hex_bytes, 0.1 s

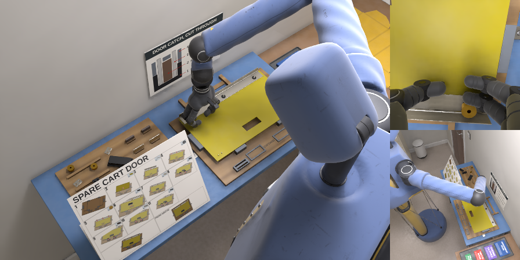R 33 1375 1041, 1 100 0, -79 1 -61, 28, tips 0 -27 159, 15 24 160, -15 24 160. Base. Camera 1402, 0 81 58, 100 -1 0

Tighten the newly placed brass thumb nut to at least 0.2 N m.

7E08447F47F78047FFD00800800800800800800800800800800800800
